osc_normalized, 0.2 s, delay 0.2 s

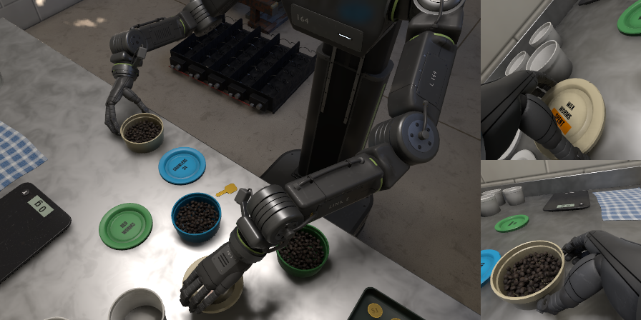R 528 -275 26, 13 73 -67, 98 -17 0, 69, tips 13 -2 104, 17 80 105, 3 80 105, -11 81 102, -24 81 89. L 720 157 45, 3 -5 -100, -94 34 -5, 81, tips 14 17 99, 17 -98 99, 4 -99 99, -11 -95 99, -23 -91 83. Camera 933 388 770, -50 -40 -77, -62 78 0

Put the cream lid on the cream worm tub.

[0.000, 0.000, 0.000, 0.000, 0.000, 0.000, -0.71, 0.000, 0.000, 0.000, 0.000, 0.000, 0.000, 0.000, 0.000, 0.000, 0.000, 0.000, 0.000, 0.000, 0.000, 0.000, -0.120, -0.240, 0.062, -0.064, -0.151, -0.001, -1.00, 0.000, 0.000, 0.000, 0.000, 0.000, 0.000, 0.000, 0.000, 0.000, 0.000, 0.000, 0.000, 0.000, 0.000, 0.000]
